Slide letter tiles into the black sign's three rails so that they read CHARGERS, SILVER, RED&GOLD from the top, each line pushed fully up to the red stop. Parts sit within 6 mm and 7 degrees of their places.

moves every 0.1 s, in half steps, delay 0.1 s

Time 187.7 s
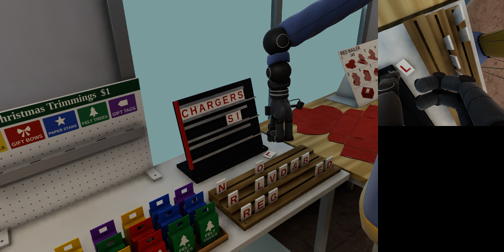C525 R571636478502598483510482402055t500396671i515475619m485474621e664503510

R500552496e487522501
R501544497
R501530497
R502514496
hold
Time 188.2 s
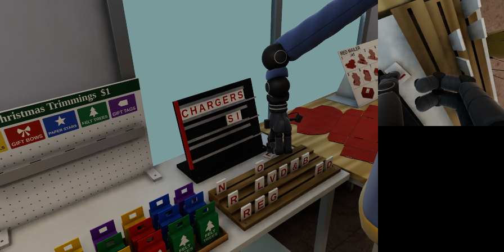C525 R571648479502598482511482402056t500396671i515475619m485475619e660509510

hold
hold
R499498498
R499500498
hold
R500500496
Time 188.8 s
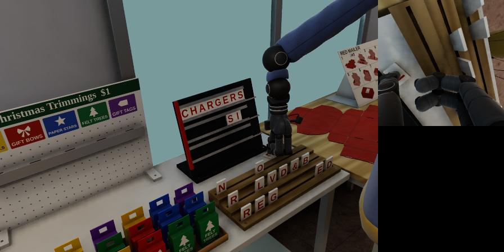C525 R571649479502598483510482402056t500396671i515475619m485475619e660509510

Rt500501500
R501500497
Rt500502501
Rt500502501
Rt500503502
Rt500504502
hold
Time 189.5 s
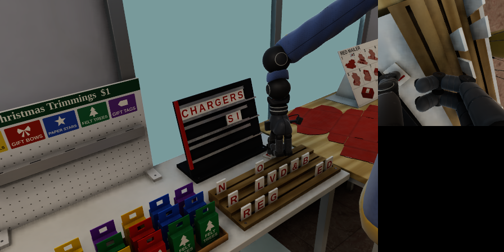C525 R571650479502599483510483402055t500397671i515475619m485475619e660509510

hold
R505498501t500502501
R513500506t500501501
R522500510t500499500
R530500515t500498499
